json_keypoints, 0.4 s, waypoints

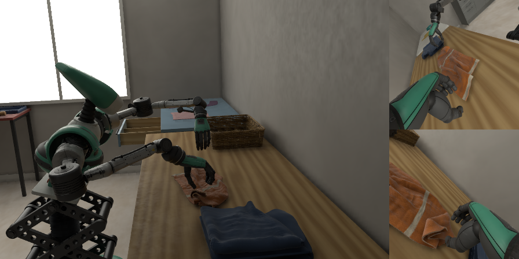R 580 -302 870, 21 5 -98, 94 26 21, 40, tips 15 19 124, 21 74 125, 4 75 125, -13 75 121, -27 77 109. L 615 136 883, 0 0 -100, 6 100 0, 39, tips 15 -20 124, 21 -74 125, 4 -74 125, -12 -75 122, -28 -77 109. Base. Camera 475 -1582 1393, 7 97 -24, 100 -8 -4
{"right": {"points": [554.8, -308.6, 987.3, 551.2, -310.0, 863.6, 608.2, -294.5, 876.6], "thumb": [14.7, 18.8, 124.3], "index": [21.1, 73.9, 125.2], "middle": [4.1, 74.7, 125.1], "ring": [-12.7, 75.0, 121.4], "little": [-27.5, 76.7, 109.4]}, "left": {"points": [615.0, 135.8, 1003.1, 616.7, 165.6, 883.2, 613.3, 106.4, 883.1], "thumb": [15.2, -19.7, 124.0], "index": [20.7, -74.1, 125.2], "middle": [4.2, -73.9, 125.1], "ring": [-12.3, -75.1, 121.6], "little": [-27.6, -77.4, 109.3]}, "base": [0.0, 0.0, 0.000]}

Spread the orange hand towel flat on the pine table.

{"right": {"points": [544.4, -277.3, 1014.0, 530.8, -278.5, 891.0, 590.8, -272.4, 899.4], "thumb": [14.5, 18.9, 124.3], "index": [20.5, 73.5, 125.0], "middle": [4.0, 74.9, 125.0], "ring": [-12.6, 75.2, 121.1], "little": [-27.2, 76.4, 108.8]}, "left": {"points": [616.4, 123.9, 997.5, 618.3, 153.8, 877.6, 614.8, 94.4, 877.5], "thumb": [15.4, -19.6, 124.0], "index": [20.8, -73.3, 125.1], "ring": [-12.3, -74.9, 121.5], "little": [-27.6, -78.1, 109.3]}, "base": [0.0, -0.1, 0.000]}
